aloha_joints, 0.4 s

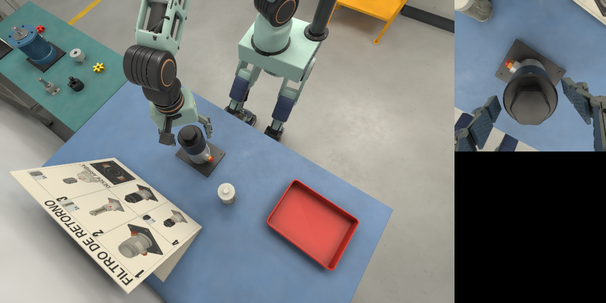R joints 29 26 36 94 -17 65 148, 531 -14 160, 0 0 -100, 68 -73 0, 96. Torso joints 291. Camera 673 250 721, -26 -24 -93, -52 85 -8
[0.500, 0.462, 0.627, 1.633, -0.291, 1.138, 2.587, 0.70, 0.291]

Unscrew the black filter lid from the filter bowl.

[0.500, 0.461, 0.627, 1.633, -0.291, 1.138, 2.586, 0.41, 0.291]
